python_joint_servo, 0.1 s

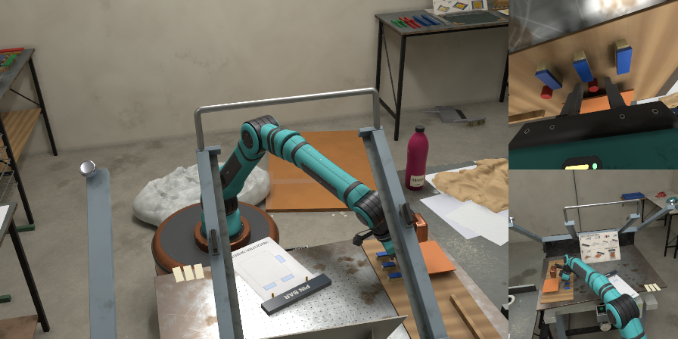R joints 8 34 63 24 72 -68, 1030 -46 26, 25 35 -90, -82 57 0, 40. Base. Camera 1736 -1172 1090, -67 55 -49, 66 75 -6
arm.servo_j([0.134, 0.592, 1.105, 0.412, 1.252, -1.189])
arm.gripper.move(0.040)
base.move(0.000, 0.000, 0.000)

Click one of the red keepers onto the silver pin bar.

arm.servo_j([0.134, 0.591, 1.107, 0.412, 1.251, -1.188])
arm.gripper.move(0.000)
